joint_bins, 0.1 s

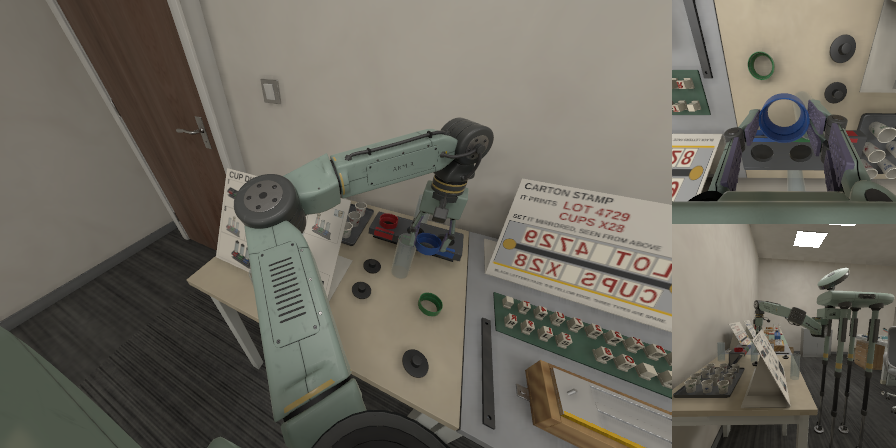R joints -54 106 76 101 -109 -100 -50, 703 8 185, -1 -1 -100, 1 100 -1, 58. Torso joints 610. Base. Head 26 39. Camera 233 38 571, 70 34 -63, 44 -90 0

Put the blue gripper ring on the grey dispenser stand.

139 127 133 113 132 129 133 108 128 128 128 128 128 128
